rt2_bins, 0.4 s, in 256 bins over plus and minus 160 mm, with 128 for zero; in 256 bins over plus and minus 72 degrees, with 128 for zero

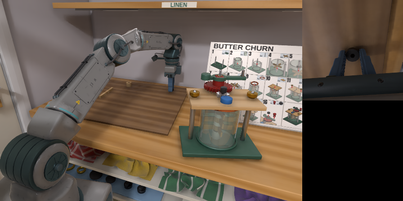R 686 -253 27, 0 -1 -100, 99 -11 0, 27. Base. Camera -259 -333 390, 89 17 -42, 19 -98 0

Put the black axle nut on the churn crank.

0 128 128 142 128 128 128 254 128 128 128
